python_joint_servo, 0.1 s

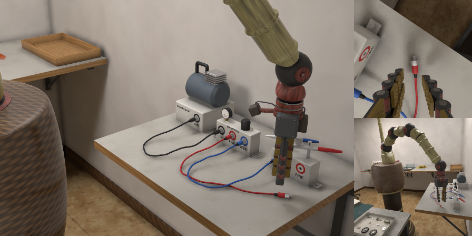R joints 51 55 28 58 0 39 31, 476 -549 68, 0 1 -100, -99 -13 0, 30. Torso joints 404. Base. Camera -552 -686 686, 84 34 -42, 38 -92 0
arm.servo_j([0.891, 0.967, 0.491, 1.005, 0.006, 0.680, 0.548])
arm.gripper.move(0.030)
torso.move(0.404)
base.move(0.000, 0.000, 0.000)

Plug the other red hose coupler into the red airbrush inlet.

arm.servo_j([0.895, 0.968, 0.491, 1.003, 0.002, 0.680, 0.545])
